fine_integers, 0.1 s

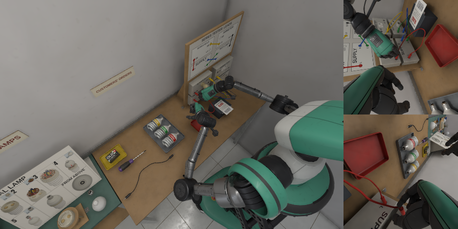R 609 -36 174, 72 -7 -69, -17 95 -27, 7, tips 15 30 125, 16 60 125, 6 44 74, -10 40 66, -21 39 60. L 498 148 235, 59 39 -70, -48 87 8, 14, tips 15 -26 125, 15 -68 125, 6 -43 74, -10 -41 66, -21 -39 59. Base. Camera 76 486 1053, 49 -25 -84, -51 -86 -4
60949,-3580,17355,-3397,23264,-2408,701,1502,2981,12454,1635,6009,12453,628,4354,7438,-1000,4021,6611,-2111,3941,5960,49766,14757,23482,-5598,23100,3340,1430,1513,-2640,12469,1520,-6795,12548,614,-4344,7406,-973,-4070,6560,-2096,-3943,5950,0,0,0

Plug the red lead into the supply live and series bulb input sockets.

62139,-3373,17557,-3331,23191,-2424,752,1564,2915,12451,1538,6032,12478,622,4356,7439,-1006,4011,6603,-2157,3950,5897,49899,14767,23437,-5598,23116,3343,1429,1525,-2641,12469,1510,-6741,12539,625,-4359,7427,-974,-4064,6524,-2114,-3948,5930,4,2,1
